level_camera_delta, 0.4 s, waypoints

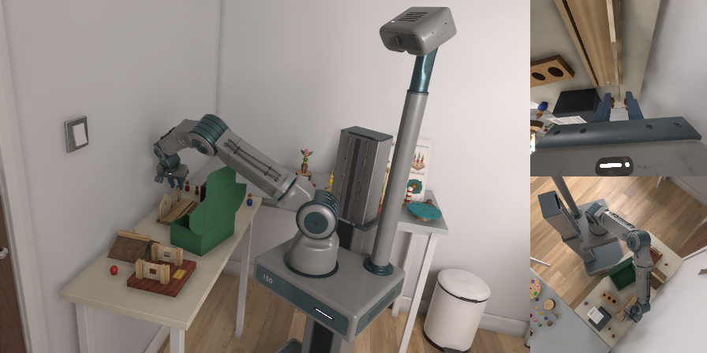R -295 663 1502, 9 86 50, -98 -2 22, 26. Base. Camera 758, 3 37 93, 100 -9 0

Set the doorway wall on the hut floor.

R501508500500500500500
